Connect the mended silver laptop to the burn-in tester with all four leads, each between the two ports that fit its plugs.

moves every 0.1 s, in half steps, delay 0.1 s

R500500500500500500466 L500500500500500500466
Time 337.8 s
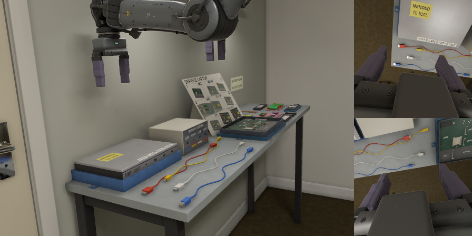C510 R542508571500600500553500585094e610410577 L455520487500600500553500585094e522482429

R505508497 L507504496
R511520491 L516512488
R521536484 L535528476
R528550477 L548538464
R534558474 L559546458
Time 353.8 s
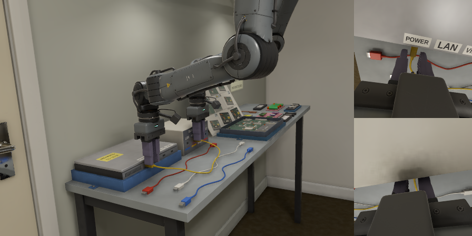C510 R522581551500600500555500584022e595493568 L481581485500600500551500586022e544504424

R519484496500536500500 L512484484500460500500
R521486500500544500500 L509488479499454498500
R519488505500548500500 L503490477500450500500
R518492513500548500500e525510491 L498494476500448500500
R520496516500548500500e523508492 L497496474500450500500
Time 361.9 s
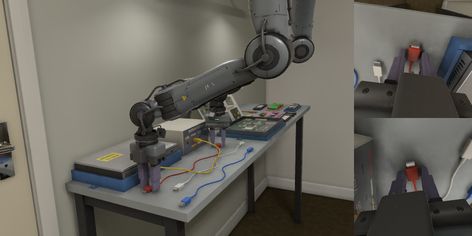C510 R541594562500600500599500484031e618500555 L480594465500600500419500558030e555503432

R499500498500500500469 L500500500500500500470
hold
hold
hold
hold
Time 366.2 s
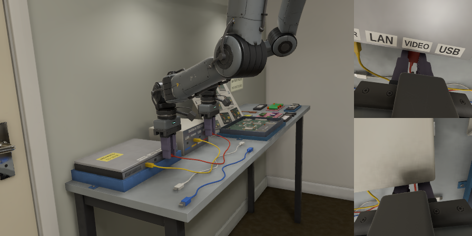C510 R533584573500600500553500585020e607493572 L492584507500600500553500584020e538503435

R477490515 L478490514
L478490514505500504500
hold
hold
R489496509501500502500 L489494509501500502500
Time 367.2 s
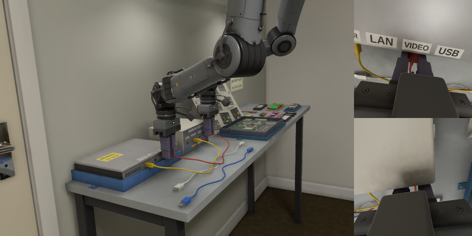C510 R533584573500600500553500585020e607492572 L492584507500600500553500585020e539503434

R499500503500500500511 L498498501500500500511
R496498505 L497498502
L495498503
hold
hold
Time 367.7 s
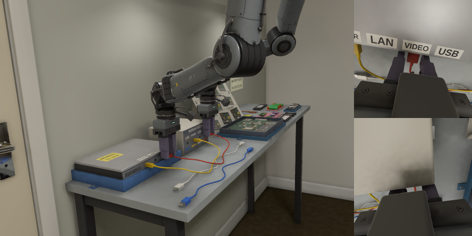C510 R533584574500600500553500585031e607492573 L491584508500600500553500585031e538503435

hold
hold
hold
R506492494 L509490495
R513484490500502500500 L517480490500498500500
R521478488500508500500 L523474480499490498500
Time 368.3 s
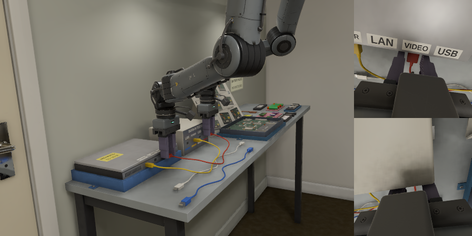C510 R534582573500600500553500585031e608493572 L494582507500600500553500585031e540503433

R524478489500518500503 L522472474500478500503
R525480488500534500500 L520478466500464500500
R529484486499546498500 L516486459500452500500
R533488489499554498500 L510494456500448500500
R532494491500556500500 L504498454500448500500
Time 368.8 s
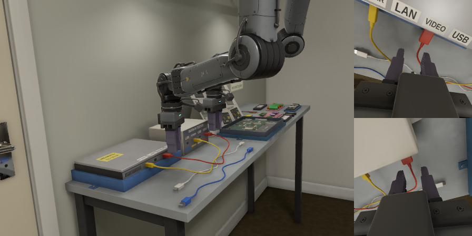C510 R541577570500600500576500565034e617495567 L498577498500600500524500597034e549504424

R535498492500556500500 L504500454500448500500
R535500492500556500500 L503500452500446500500
R536500494500554500500e536508471 L503500452500446500500
R536500494500554500500e536506471 L501502453500448500500
R534500495500556500500 L502502455500448500500
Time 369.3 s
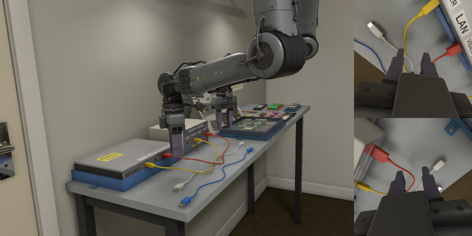C510 R552577568500600500599500511034e627498558 L499577484500600501468499595034e558503418

R535500492500556500500 L503500452497448499500
R535502492500554500500 L503500452497448499500
R533504493500554500500e533506440 L501502453500448500500
R532510496502554499500e533504436 L505508456500450500500e534492495
R531516494502548499500e531500444 L503514457500454500500e530492497
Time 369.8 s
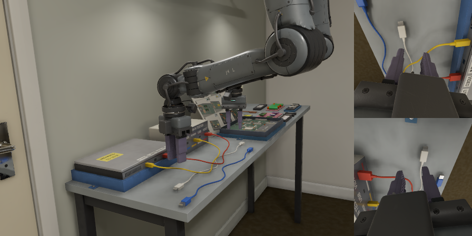C510 R560577566500600500593500463034e636500542 L500577472500600500429500570034e566501415

R520518495500532500500 L501520469500470500500e523494508
R513520499500516500500 L502524483498486501500e514498513
R505514502 L500516496e505500509
L499506498500498500500e501500502
R499500498
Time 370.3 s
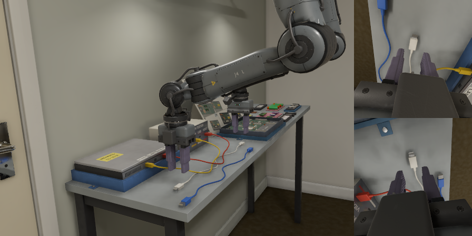C510 R565582565500600500583500444034e640499540 L500582466500600500416500555034e570500417

hold
hold
hold
R499510498500500500492 L501510502500500500492
R502522499 L504520503
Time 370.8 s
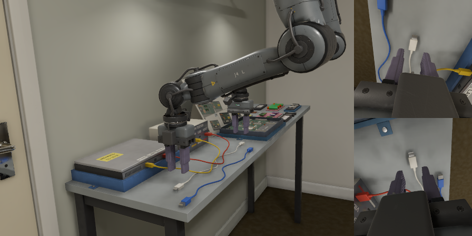C510 R565583565500600500583500445034e640499541 L500583466500600500416500554034e570500418

R504528503500498500500 L505528504
R503530501 L504530503
R500530500 L501530502
R498530501 L500530500
R498528501 L500528500
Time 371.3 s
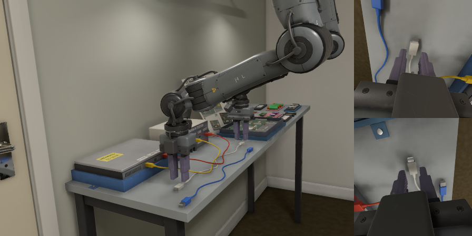C510 R565590565500600500584499445026e640498546 L501590467500600500416500554026e570501422

R500524500 L500524500
R502514499 L500514500
hold
hold
R500498500500500500474 L502500499500500500474
hold
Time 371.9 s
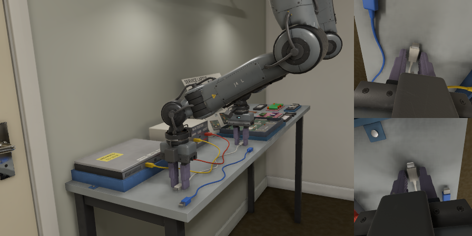C510 R565594565500600500584500446026e639498547 L501594467500600500416500554026e570501424

R500500500 L500500500
hold
hold
hold
hold
